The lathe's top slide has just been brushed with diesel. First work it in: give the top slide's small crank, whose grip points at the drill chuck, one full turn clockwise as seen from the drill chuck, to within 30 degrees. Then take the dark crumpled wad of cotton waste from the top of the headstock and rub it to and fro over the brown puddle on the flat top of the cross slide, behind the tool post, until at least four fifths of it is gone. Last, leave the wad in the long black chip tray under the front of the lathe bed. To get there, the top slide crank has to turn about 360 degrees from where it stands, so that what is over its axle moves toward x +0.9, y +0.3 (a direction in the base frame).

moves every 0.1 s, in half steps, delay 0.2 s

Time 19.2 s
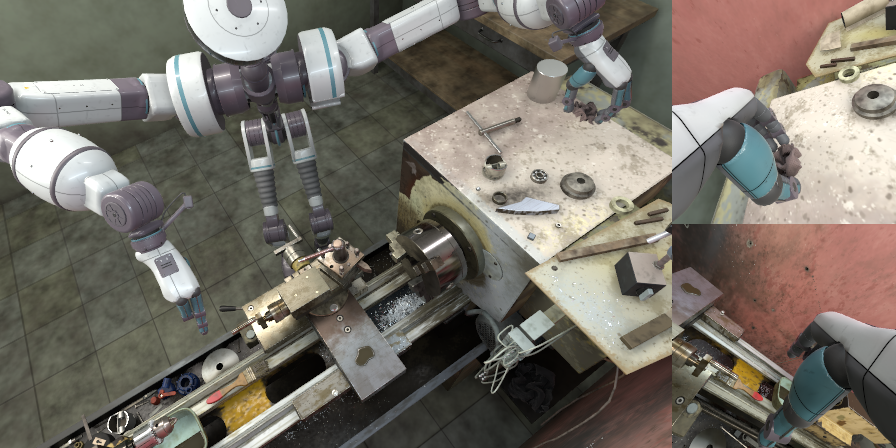C555 R405697341488599490554498416076t521492654i521623655m509554593e298628426 L636667444500600499415500552050t521478653i530408654m506407654e589656563

R499450501499500501500e514428514 L500452500t500499500i500501500e501460501
R499452501e514430514 L499454501e501460501
R500454500e513434513 L499456501e503462500
R500456500e513432513 L500454500t500499500m500500499e503464500
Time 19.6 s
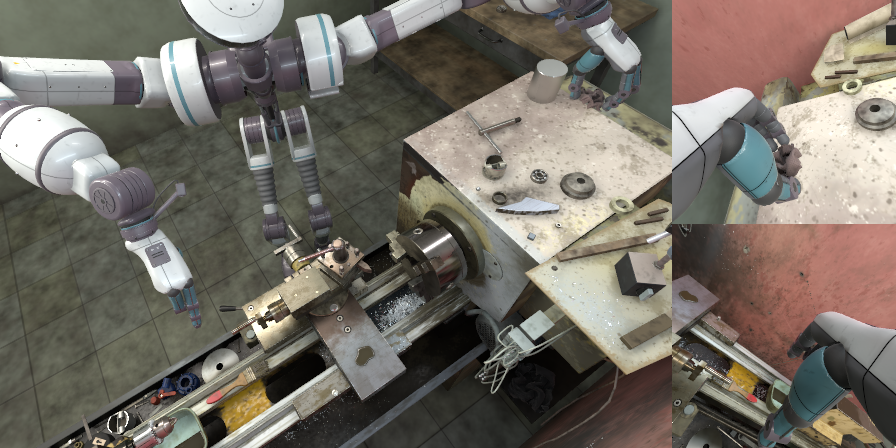C555 R405687341488599489554498416076t521492654i521623655m509554593e301613429 L636657444501600499415501552050t521479653i530408655m506407655e589647563

R500452500e514430514 L500452500i501500500e504464499
R500452500e516428515 L500454500e506464500
R501454501499500499500e517430514 L500456503499500501500t500499500m500500501e506466500
R499454501e517428517 L501454501t500500499e506468500
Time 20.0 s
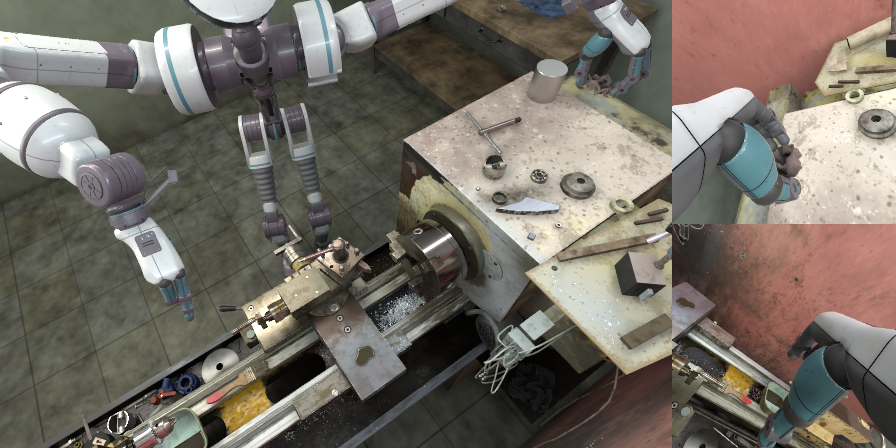C555 R405678341488599489554498416076t521492654i521623655m509554593e304599432 L636648444501600499415501552051t521479653i530408655m506407654e590640563

R499456501e520428517 L500456500i499500500e507470496
R500456500e524428515 L499456499e508476491
R501462499e526432514 L500460497e511484489
R501470499501500501500e528436511 L500468497501500499500t500500501e511492486
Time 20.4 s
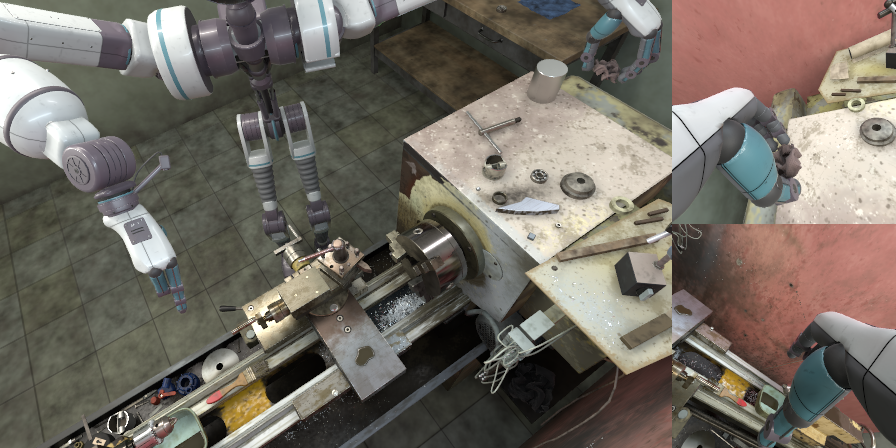C555 R405667341488599489554497416076t521492654i521623655m509554593e309581436 L636637445500600498415501552052t521480653i530407655m506407655e592632562

R500486497e530444507 L501480496e510500484
R500502497503500500500e525464503 L503496494503500500500e508506483
R500510497 L501506493
hold
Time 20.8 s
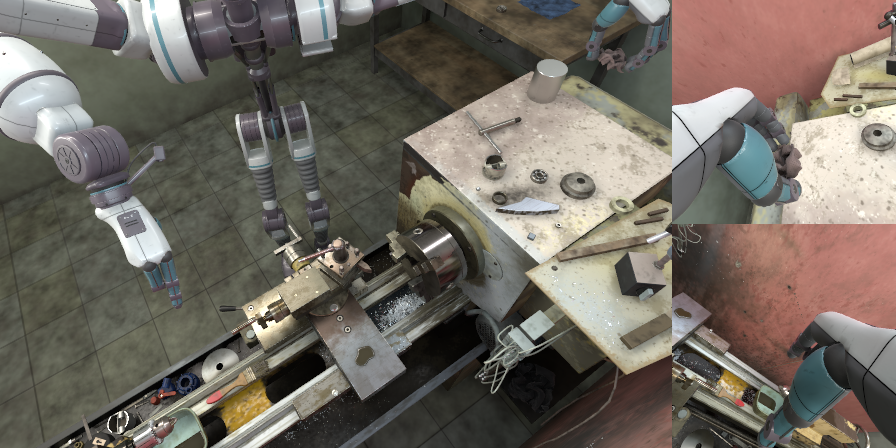C555 R405663341487599490554498416076t521492654i521623655m509554593e313572437 L636633444500600499415501552053t521481654i529407655m506407655e593631560

R499496499500500500500
hold
L500496506500500500500
L501498504t501498500
